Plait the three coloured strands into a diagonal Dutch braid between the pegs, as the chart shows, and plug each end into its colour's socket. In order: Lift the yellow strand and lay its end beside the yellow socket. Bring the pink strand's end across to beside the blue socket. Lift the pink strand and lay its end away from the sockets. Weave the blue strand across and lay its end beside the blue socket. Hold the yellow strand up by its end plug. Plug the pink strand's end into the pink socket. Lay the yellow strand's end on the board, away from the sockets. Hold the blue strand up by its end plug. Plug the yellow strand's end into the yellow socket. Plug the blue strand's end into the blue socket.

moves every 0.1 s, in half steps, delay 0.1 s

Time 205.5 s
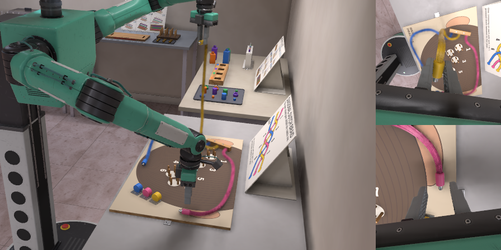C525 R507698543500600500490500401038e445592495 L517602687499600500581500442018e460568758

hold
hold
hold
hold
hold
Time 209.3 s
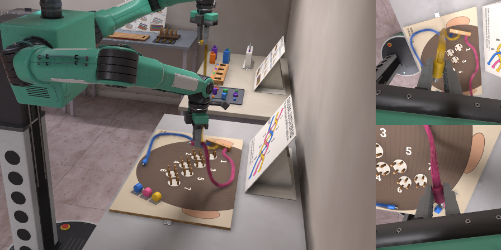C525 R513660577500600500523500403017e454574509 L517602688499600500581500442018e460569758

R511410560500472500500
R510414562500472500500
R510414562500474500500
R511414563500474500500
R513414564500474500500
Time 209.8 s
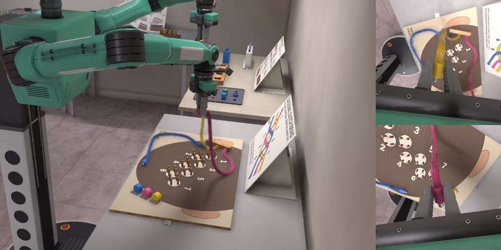C525 R516637593500600500546500411017e458565520 L517602688499600500581500442018e460569758

R514418567500476500500
R514418569500476500500
R514420569500478500500
R513420571501478498500
R513420571501476498500
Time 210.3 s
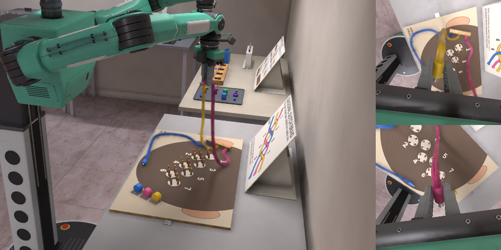C525 R520616612499600500564501423017e462557536 L517602688499600500581500442018e460569758

R508422572500476500500e507474586
R503422572498478499500
R493424570499482497500
R483428564501486498500
R476444548500490500500
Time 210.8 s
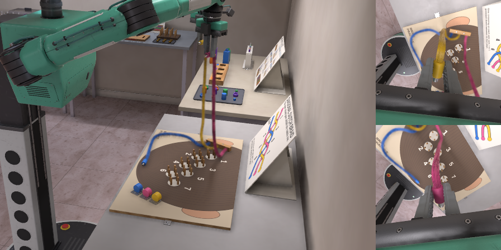C525 R521596631500600500578500437017e462550557 L517602688499600500581500442018e460568758

R471460536500492500500
R468478525500494500500
R464494518
R457510509
R450522505
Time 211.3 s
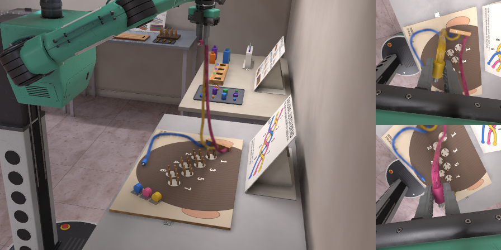C525 R514590640500600499581500442017e460546564 L517602688499600500581500442018e460568758

R444532499502500501500
R439542493
R436550490
R437554488
R442556484
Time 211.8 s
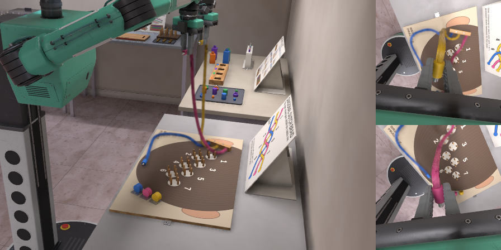C525 R499600639500600500581500442017e460546555 L517602688499600500581500442018e460568758

R446560481e499510467
R451566485
R454570491
R459574499
R465574504
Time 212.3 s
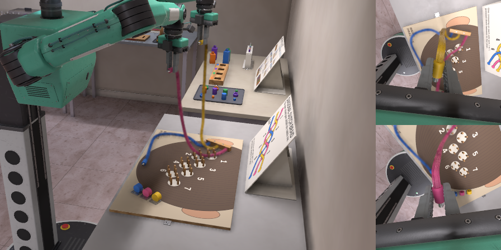C525 R487618636500600500581500442017e461549547 L517602688499600500581500442018e460569758

R467578508
R469578512
R471578510
R471576506
R472576497
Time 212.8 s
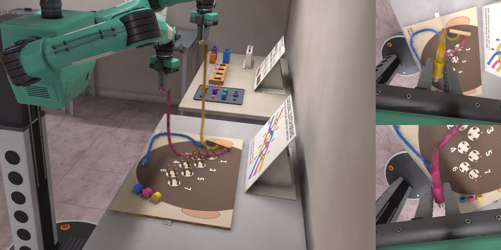C525 R479639639500600500581500442017e465557550 L517602688499600500581500442018e460569758

R472574488e511530502
R472572476e509528493
R472570465
R471568452
R469566442
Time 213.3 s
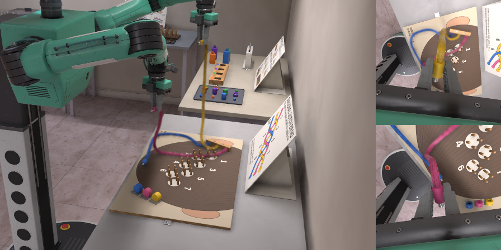C525 R472659634500600500581500442017e467565549 L517602688499600500581500442018e460568758

R470564433
R471564424
R468562420500498500500
R468562418502496501500e487526443
R468564418500494500500
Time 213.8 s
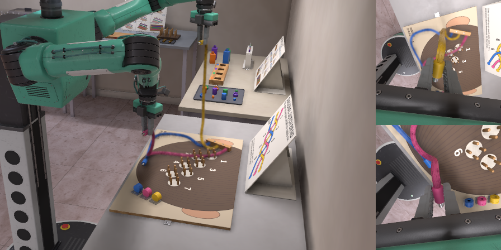C525 R465676615500600500582500442017e466573537 L517602688499600500581500442018e460568758

R471566420500490500500
R471570424500488500500
R473572428500486500500e478574428
R475572436500484500500e469600423
R478572443500482500500e461602425 Le505502496
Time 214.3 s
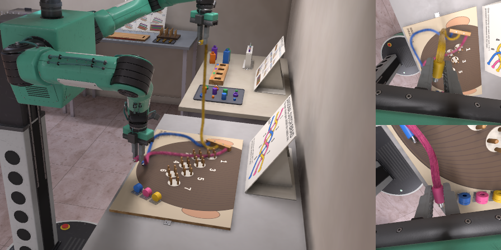C525 R459695596500600500587500451017e462584521 L517602688499600500581500442018e460569758

R483566455500484500500e464588443
R487558467500486500500e468574460
R490548478500486500500e474560473 Le503494495
R496534488501486498500e485536486
R499518495e496516500
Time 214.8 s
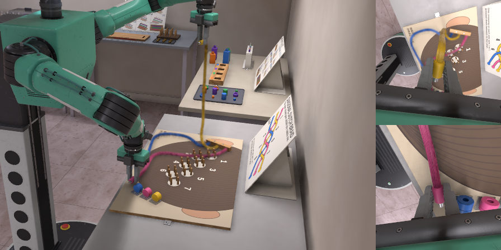C525 R456711586499600500593501464017e454606507 L517602688499600500581500442018e460569758

R497506498500496500500e501504503 L497498498501500498500
Re501502503
hold
R497498501500500500515 L498494496
L498486485
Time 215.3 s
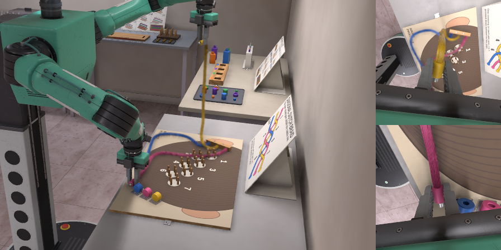C525 R456712586500600500594500467017e453608506 L517602688500600500581500442018e460568758

R498496499 L495476469
R499478497 L497462447
R498456496501500498506 L498452429
R496438484 L499450416e537458438
R495430466500498500500 L501454412
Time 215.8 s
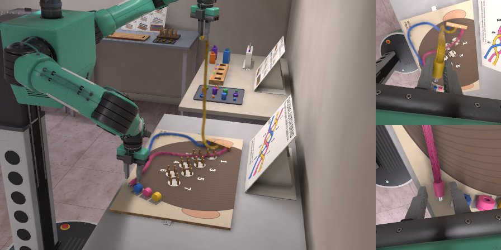C525 R456706585500600500594500467038e453605505 L518594676500600500581500442018e465564751

R490434438500494500500 L503460409
R488448416500490500500e427458419 L506468408
R487456401500490500500e406472408 L509476407
R486456398499490502500e394476413 L512484407e520488451
R485456400500490500500e383488418 L515496413e531486421
